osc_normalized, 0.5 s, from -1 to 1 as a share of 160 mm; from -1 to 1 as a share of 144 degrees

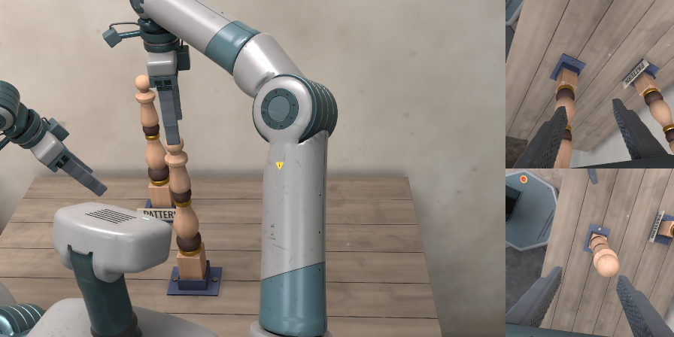R 498 115 454, 0 0 -100, 93 38 0, 77. L 441 292 331, 41 -29 -87, 59 81 0, 64. Base. Camera -402 -395 1075, 76 30 -58, 33 -94 -5

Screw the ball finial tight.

[-0.186, -0.157, 0.014, 0.002, 0.000, 0.001, -0.21, 0.000, -0.006, 0.002, 0.000, 0.000, 0.000, 0.00, 0.000, 0.000, 0.000]
